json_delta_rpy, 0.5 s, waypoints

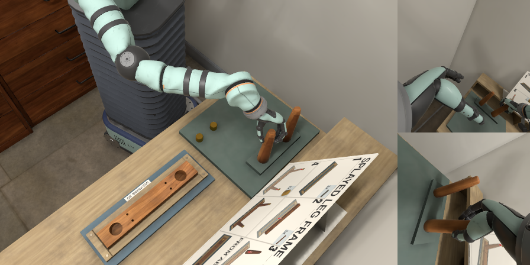R 691 -295 146, 22 -29 -93, 80 60 0, 24, tips 13 19 105, 18 56 106, 4 55 106. L 458 24 353, 48 -79 -39, -80 -57 18, 81, tips 13 10 103, 18 -89 104, 3 -89 105. Camera 769 -854 1012, -25 46 -85, 86 51 2

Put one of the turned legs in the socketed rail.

{"right": {"position": {"x": 0.0, "y": 0.0, "z": 12.0}, "rotation": {"roll": 0.4, "pitch": 0.2, "yaw": -0.5}, "grip": 0.08, "thumb": {"thumb_x": 1.0, "thumb_y": 15.4, "thumb_z": -4.4}, "index": {"index_x": -0.7, "index_y": -10.5, "index_z": -3.0}, "middle": {"middle_x": -0.1, "middle_y": -4.8, "middle_z": -2.4}}, "left": {"position": {"x": 0.2, "y": -0.4, "z": -0.1}}}
